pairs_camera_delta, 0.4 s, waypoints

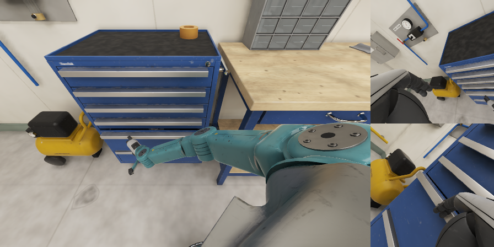R -286 150 753, -24 39 89, -62 -76 16, 96, tips 15 -17 121, 21 110 122, 3 112 122. L -202 -192 17, 0 69 72, 71 51 -49, 96, tips 15 12 123, 21 -106 124, 4 -106 125. Head -45 46. Camera 789, 0 -70 -72

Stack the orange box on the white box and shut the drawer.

R: position x=+1 y=-17 z=+16 rotation rx=+0.1 ry=+0.2 rz=+0.4 thumb thumb_x=+0 thumb_y=+0 thumb_z=+0 index index_x=+0 index_y=+0 index_z=+0 middle middle_x=+0 middle_y=+1 middle_z=+0 | L: position x=+0 y=+0 z=+0
